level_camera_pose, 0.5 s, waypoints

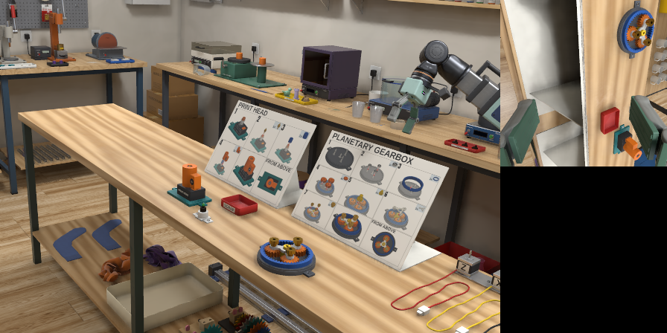R 451 378 1555, -39 87 -31, -68 -50 -54, 80. Base. Camera 707, 2 32 95, 100 -5 0
R613595639461587469432450446080 B500500500

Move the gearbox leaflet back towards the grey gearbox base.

done
